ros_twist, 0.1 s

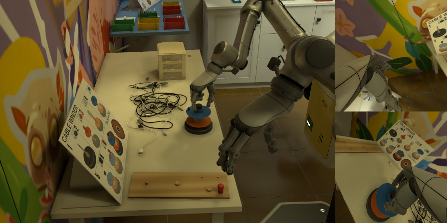R 509 -216 110, 0 0 -100, 91 42 0, 29, tips 14 21 134, 15 83 136, 7 47 80, -11 43 71. L 476 452 368, 1 0 -100, -91 -42 0, 104, tips 9 10 133, 25 -112 135, 6 -113 135, -11 -113 131. Base. Camera 636 1068 838, 1 -86 -50, -100 1 -3

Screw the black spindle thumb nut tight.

right_twist: {linear: {x: 0.003, y: 0.011, z: 0.001}, angular: {x: 0.00, y: 0.00, z: 0.00}}
right_gripper: {position: 0.026}
right_thumb: {thumb_x: 0.002, thumb_y: 0.011, thumb_z: 0.013}
right_index: {index_x: -0.001, index_y: -0.013, index_z: 0.001}
right_middle: {middle_x: 0.000, middle_y: 0.000, middle_z: 0.000}
right_ring: {ring_x: 0.000, ring_y: 0.000, ring_z: 0.000}
left_twist: {linear: {x: -0.002, y: 0.003, z: -0.001}, angular: {x: 0.00, y: 0.00, z: 0.00}}
left_gripper: {position: 0.104}
left_thumb: {thumb_x: 0.000, thumb_y: 0.000, thumb_z: 0.000}
left_index: {index_x: 0.000, index_y: 0.000, index_z: 0.000}
left_middle: {middle_x: 0.000, middle_y: 0.000, middle_z: 0.000}
left_ring: {ring_x: 0.000, ring_y: 0.000, ring_z: 0.000}
cmd_vel: {linear: {x: 0.000, y: 0.000}, angular: {z: 0.00}}
